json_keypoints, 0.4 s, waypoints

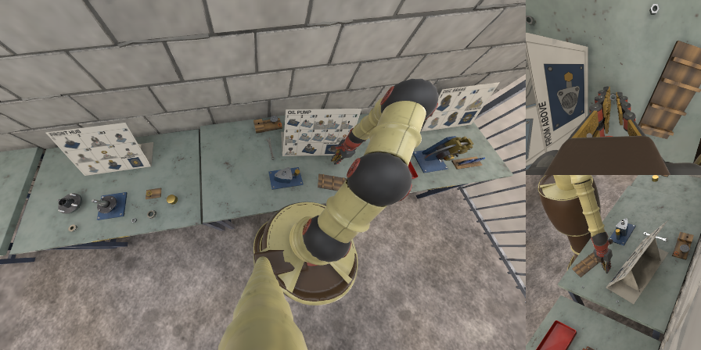R 471 -334 43, 0 0 -100, -100 -2 0, 11. Base. Camera 36 178 1027, 37 -4 -93, -12 -99 0
{"arm": {"points": [470.1, -334.6, 162.8, 486.1, -334.1, 42.8, 454.9, -334.8, 42.7]}, "base": [0.0, 0.0, 0.000]}

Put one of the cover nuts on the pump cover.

{"arm": {"points": [465.2, -285.7, 220.8, 474.2, -276.4, 100.7, 455.5, -294.9, 100.8]}, "base": [0.1, 0.1, 0.000]}
